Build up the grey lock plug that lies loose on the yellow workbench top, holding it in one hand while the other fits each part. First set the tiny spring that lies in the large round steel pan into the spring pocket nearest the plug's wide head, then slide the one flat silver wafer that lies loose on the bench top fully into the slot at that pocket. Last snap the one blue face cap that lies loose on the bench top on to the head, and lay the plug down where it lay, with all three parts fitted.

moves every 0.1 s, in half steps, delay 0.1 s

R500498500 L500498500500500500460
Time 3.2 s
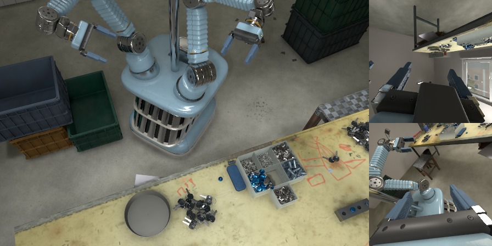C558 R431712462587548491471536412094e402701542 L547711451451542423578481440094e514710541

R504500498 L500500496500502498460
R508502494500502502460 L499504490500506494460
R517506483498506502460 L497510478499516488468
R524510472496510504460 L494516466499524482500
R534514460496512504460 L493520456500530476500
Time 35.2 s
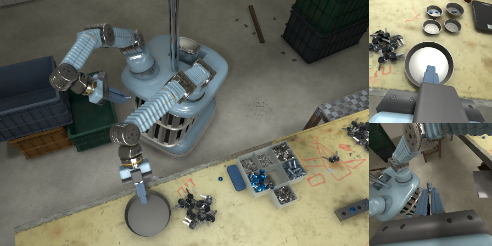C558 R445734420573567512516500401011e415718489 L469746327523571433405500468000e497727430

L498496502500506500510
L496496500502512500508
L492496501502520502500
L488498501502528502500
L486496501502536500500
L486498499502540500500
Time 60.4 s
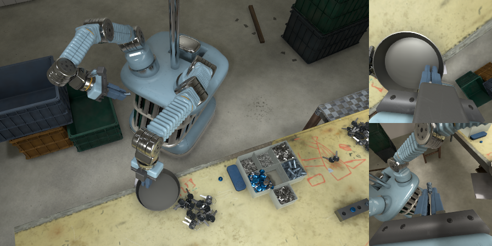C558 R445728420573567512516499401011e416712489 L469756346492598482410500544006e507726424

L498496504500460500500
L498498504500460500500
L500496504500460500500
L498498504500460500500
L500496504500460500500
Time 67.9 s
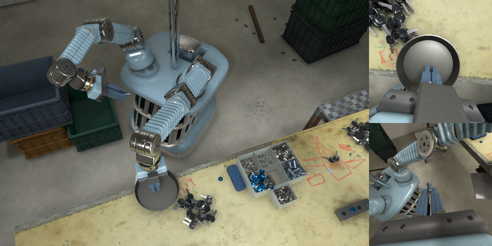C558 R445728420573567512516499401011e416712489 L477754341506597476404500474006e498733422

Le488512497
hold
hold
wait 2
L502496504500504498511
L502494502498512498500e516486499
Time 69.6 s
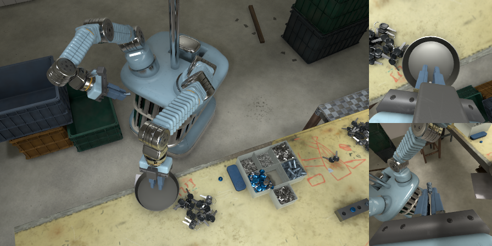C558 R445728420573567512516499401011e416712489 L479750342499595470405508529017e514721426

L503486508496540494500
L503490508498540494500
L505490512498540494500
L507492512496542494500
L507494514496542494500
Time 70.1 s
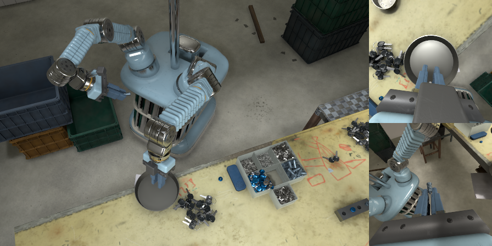C558 R445728420573567512516499401011e416712489 L479748343493595469421514559017e519718428

L507496516496542494500
L507498518498542494500
L509496517496540494500
L509496515496540494500
L507496516496540494500
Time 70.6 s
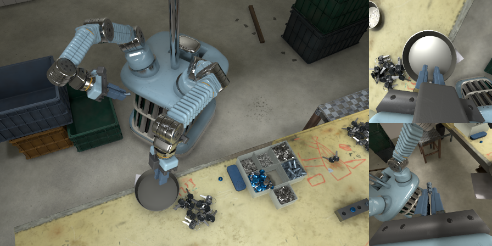C558 R445728420573567512516499401011e416712489 L481748346487594469447519582017e527715431

L507498516498542494500
L507498518498542494500
L509496517498542494500
L507496518496540494500
L509496517496540494500
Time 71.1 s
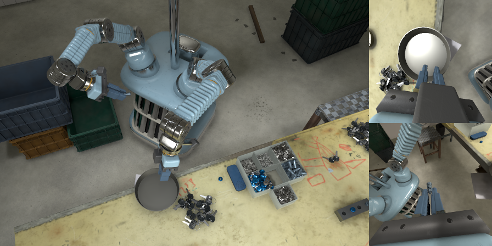C558 R445728420573567512516499401011e416712489 L483748350481594472479524595017e532714434

L509498517496542494500e520504499
L509498517498542494500
L509498517498542494500
L507496518496540494500
L507496518496540494500
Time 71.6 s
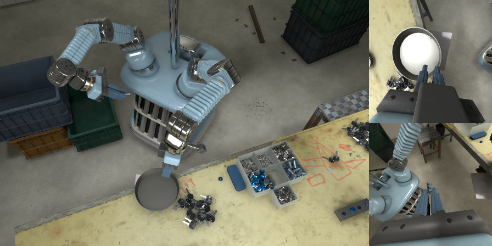C558 R445728420573567512516499401011e416712489 L486748353477594477514527595017e537714435

L509500515496538494500
L509502513498536494500
L505508510498528496500
L500514504498518496500
L498520498
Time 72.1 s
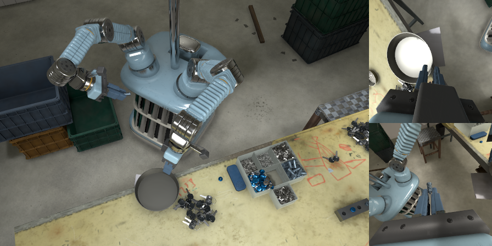C558 R445728420573567512516499401011e416712489 L487749356474595481543528586017e540714435

L496522496
L496520496
L496516498
L498510500
hold
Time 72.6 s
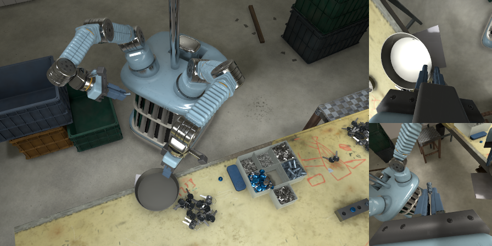C558 R445728420573567512516499401011e416712489 L487755355475595482546528584017e540715434

hold
L500496502
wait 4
L498494502
hold
hold
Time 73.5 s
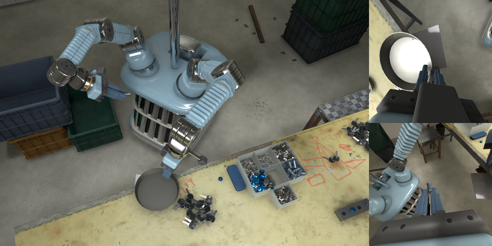C558 R445728420573567512516499401011e416712489 L487756355475595482546528584017e541715434

hold
L500496502500500500493
hold
L500496502500500500496
hold
L500496502500500500497
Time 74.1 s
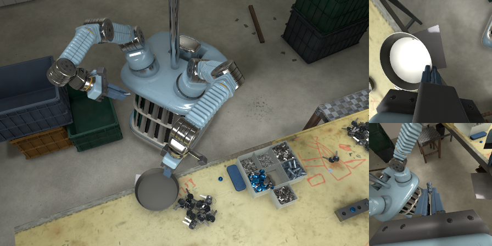C558 R445728420573567512516499401011e416712489 L487756355475595482546528584005e540716434

hold
hold
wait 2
L498496502498500500504
hold
hold
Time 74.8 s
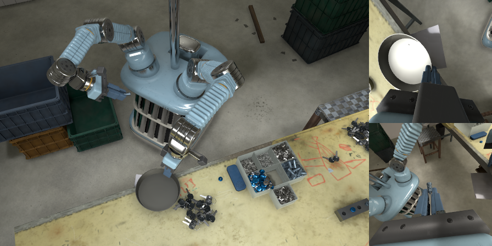C558 R445728420573567512516499401011e416712489 L487756355475595482546528584003e540716434

hold
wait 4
L502496500500504500500
L504494500502510500500
L508494497504518500500
L510494495504524500500
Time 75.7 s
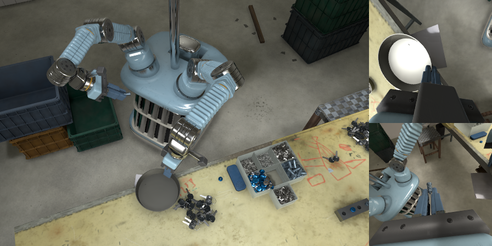C558 R445728420573567512516499401011e416712489 L487756355475595483548528583004e540716433

L514494493502528498500
L515494491502532498500
L517494489500534500500
L515498489500536500500
L513498489500532500500
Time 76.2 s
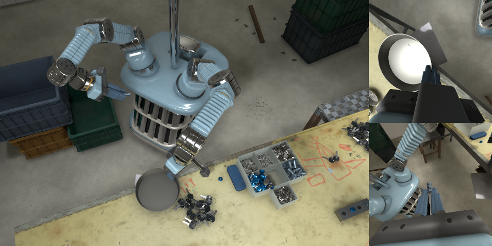C558 R445728420573567512516499401011e416712489 L490755352473596493567525570004e537722427

L509498491500526500500
L508498494500518500500
L506498498500512500500
L502498500500508500500
hold
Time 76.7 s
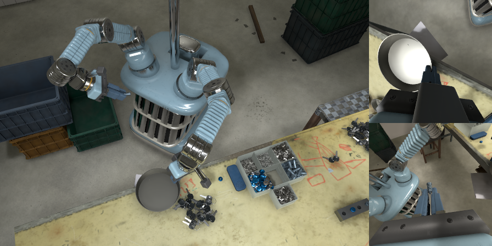C558 R445728420573567512516499401011e416712489 L493755350472596498580525555004e532727423

hold
L498496502500500500500
hold
hold
hold
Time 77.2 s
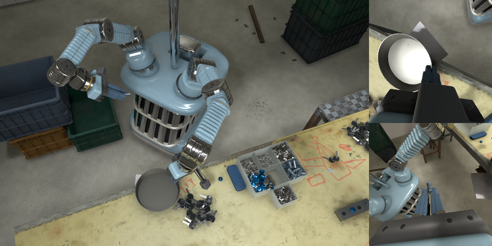C558 R445728420573567512516499401011e416712489 L493756350472596498581525553004e531728422

L500496504500500500512
hold
hold
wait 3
L496498504500494500500
L493498510500484500500
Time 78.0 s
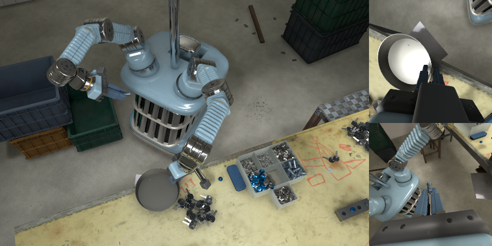C558 R445728420573567512516499401011e416712489 L493755350472596499581525553016e532727422

L489496515500474500500
L485494519500466500500
L483496519500460500500e528476524
L481496519500460500500e522476525
L481496517498460500500e513478523
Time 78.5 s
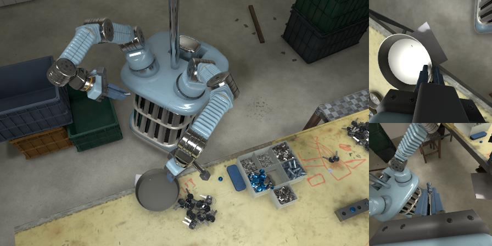C558 R445728420573567512516499401011e416712489 L490756352473596493567524570016e537722427

L479496515500460500500e503478522
L479496513500460500500
L479494511500460502500
L477496511500460500500
L477496511500460500500
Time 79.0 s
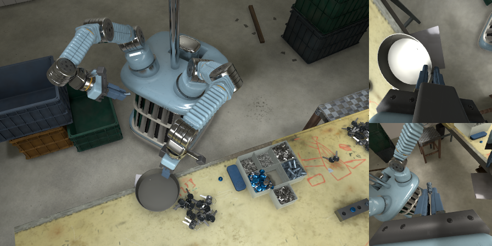C558 R445728420573567512516499401011e416712489 L485756355477596484540525588016e539716433

L474496508500460500500
L476494506498460500500
L476494504500460500500
L478496505500462500500
L482498503500470500500
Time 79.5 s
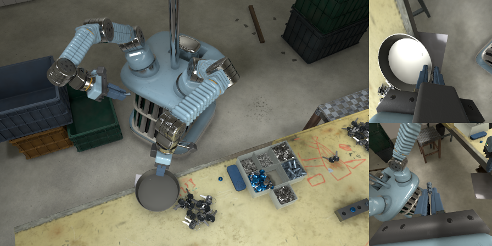C558 R445728420573567512516499401011e416712489 L480755357483596477509525596016e535713435

L488498503500482500500
L496496502500492500500
hold
hold
hold
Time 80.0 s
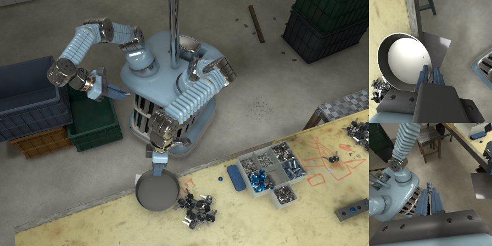C558 R445728420573567512516499401011e416712489 L477755357487596475494525597016e532712435

L498498502500500500497
hold
L500496502500500500497
hold
L500496502500500500497
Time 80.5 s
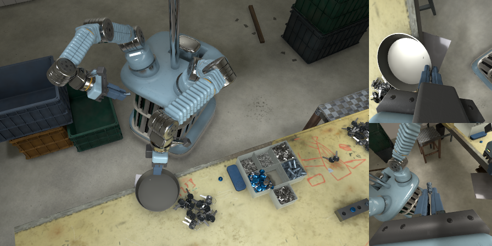C558 R445728420573567512516499401011e416712489 L477756357487596475494524597009e532712435

hold
hold
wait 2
L500496502498500500496
L500496502498500500497
hold
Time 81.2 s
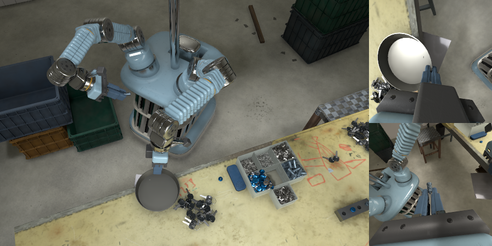C558 R445728420573567512516499401011e416712489 L477755357487596475494524597004e532712435

L498496502500500500508
hold
hold
hold
L504496502500506500500
L508496501500514500500
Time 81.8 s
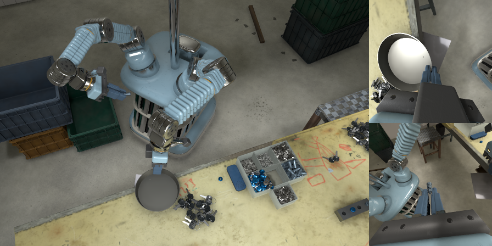C558 R445728420573567512516499401011e416712489 L477755357487596475494524597005e532712435

L516496501500526502500
L520496503500534502500
L524496500500538502500
L524496498500540502500
L524496496500540502500
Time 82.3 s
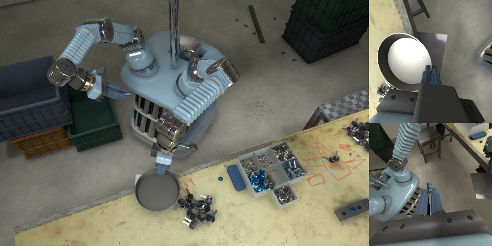C558 R445728420573567512516499401011e416712489 L481755357481596479515524596005e536713435

L524496494500540502500
L524496492500540500500
L522496493500540500500
L521496491500540500500
L521496491500540500500
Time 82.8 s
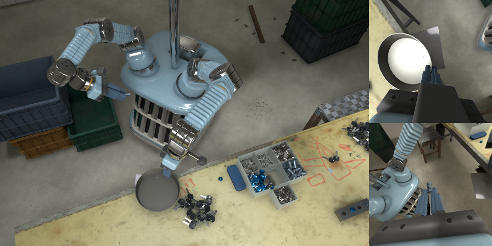C558 R445728420573567512516499401011e416712489 L487755355475596487546524585005e538717432

L519498489500540500500
L517498489500538500500
L515498487500536500500
L513498487500534500500
L509498489500528500500
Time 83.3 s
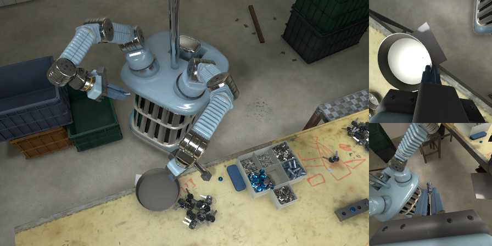C558 R445728420573567512516499401011e416712489 L492755352472596496571524566005e535724425

L508498494500520500511
hold
L502496500498504500500
hold
hold
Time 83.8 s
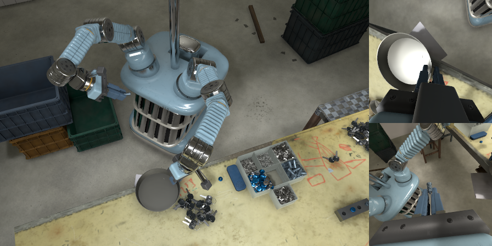C558 R445728420573567512516499401011e416712489 L493756350471596500580524554016e531728422

hold
L500494504
L504484504
L506472504
L508464501500498500500
L506464502502494500500
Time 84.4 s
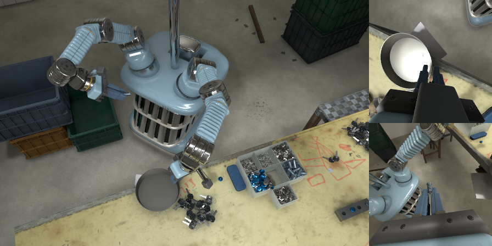C558 R445728420573567512516499401011e416712489 L494752350471596500580524554016e529728421

L500472502502484500500
L492482503504474502500
L490488501504466504500
L486494499504462506500
L484496499504460506500
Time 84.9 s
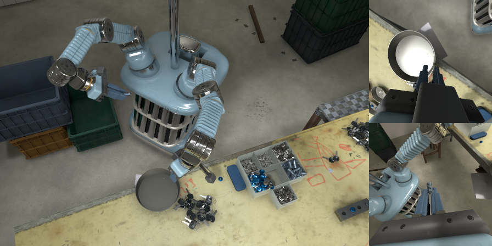C558 R445728420573567512516499401011e416712489 L493748349470595497569524569016e523728421

L484494501504460506500
L484494499504460506500e516496505
L486494499504460506500e514496505
L486496497506460506500e510496505
L486494499506460506500e508490507
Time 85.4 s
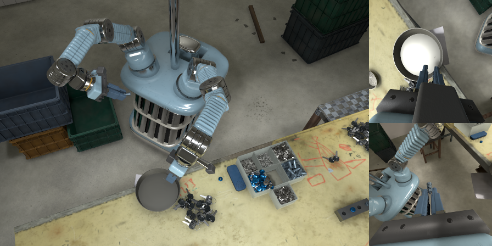C558 R445729420573567512516499401011e416713489 L490748348468594490541523588016e529725423

L484494499504460504500
L486496499504462504500
L488496499504470504500
L494494500502480504500
L496494502500490502500
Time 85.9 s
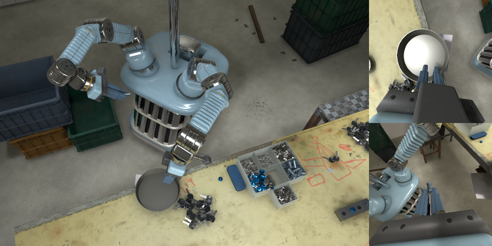C558 R445728420573567512516499401011e416712489 L487747347468594485512520597016e531723426

L498496504500496500500
hold
L500498502
hold
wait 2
L498496502500492500497
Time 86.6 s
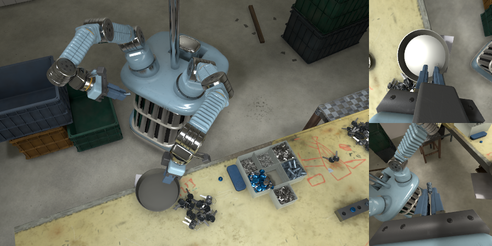C558 R445728420573567512516499401011e416712489 L486747347468593484509520598016e531722426

L498498502502480500500
L498498502506464502497
L498500504510450503500
L496500504512440503497
L496502504512434501500
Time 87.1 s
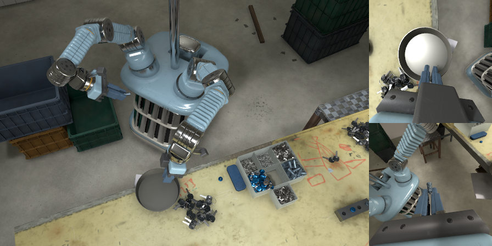C558 R445728420573567512516499401011e416712489 L486748347472594481483515597002e532720428

L496502502512432501507
L496502502510434503500
L496502504510434503500
L496502506512434503500
L496502506512434503500
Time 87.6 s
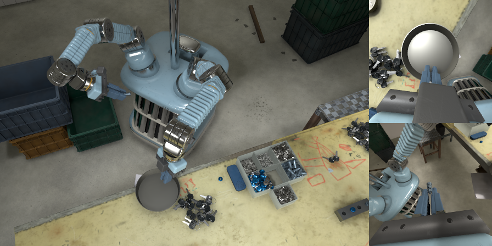C558 R445728420573567512516499401011e416712489 L485749347482596477434505575006e529717430

L496504504512432503500
L498506502512432501500
L500506502512434501500e471516484
L502508502510434501500
L502508502510434501500
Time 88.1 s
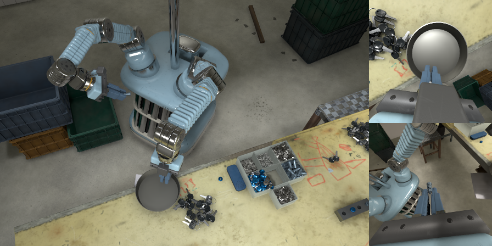C558 R445728420573567512516499401011e416712489 L485751348492598480404498528006e523718429

L502508502510434501500
L502508502510434501500
L502508504510434501500
L502508504510436501500
L502508504508442501500
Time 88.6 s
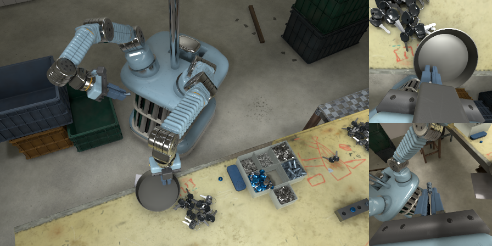C558 R445728420573567512516499401011e416712489 L486754347500599487404497473006e516722425

L502508504508448499500
L502506506506456500500
L502504506506464500500
L502502506504474500500
L500502504502484500500
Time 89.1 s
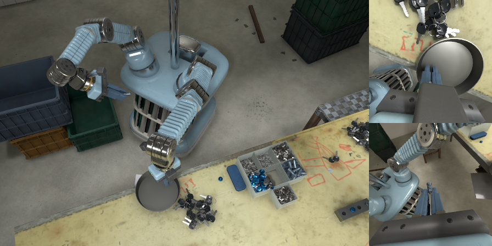C558 R445728420573567512516499401011e416712489 L486756348504600493421499438006e508728422

L500500504500492498500
L502496504
hold
L500496504500500500500
hold
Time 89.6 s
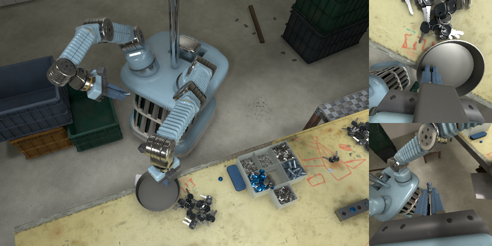C558 R445728420573567512516499401011e416712489 L486757348505600494425500434006e506730421

hold
hold
L498498504
L498500506
L499502508
L499502508
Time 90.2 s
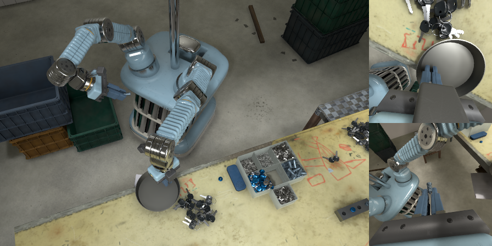C558 R445728420573567512516499401011e416712489 L486757348505600494425500434006e507730421

L498502506500500502500
hold
L498500504
hold
hold
hold
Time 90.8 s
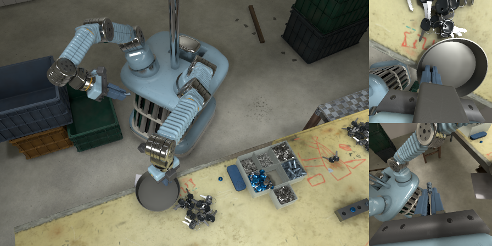C558 R445728420573567512516499401011e416712489 L486758349504600495425499434006e510727422

L500498502
hold
hold
L500498502500500500497
hold
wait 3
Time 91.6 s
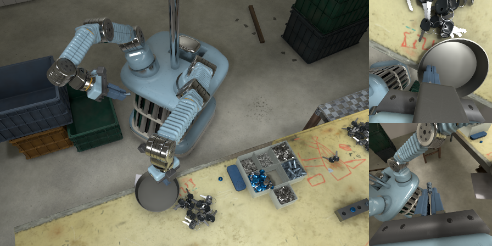C558 R445728420573567512516499401011e416712489 L486758349504600495425499434001e509728422

hold
L500496504500502498500
L498494504498506498500
L498490502496512496500
L498486502494516496500
L498484498490522497500
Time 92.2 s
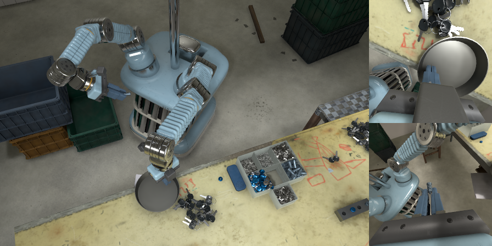C558 R445728420573567512516499401011e416712489 L486757349505600493421500438001e509727423

L496482498488528497500
L496482496486534495500
L494484494484536495500
L494484492484538495500
L494482494484538495500e529482514
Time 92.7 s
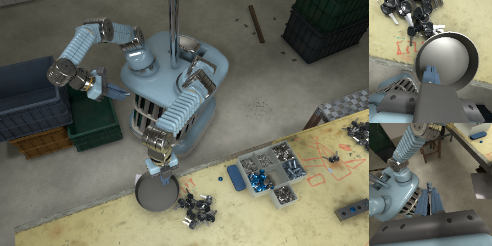C558 R445728420573567512516499401011e416712489 L485754347506598481408497460001e514720427

L494482494484538495500e529484514
L494484494484536497500
L494482494484536497500
L492482495484536497500
L494484494486534497500
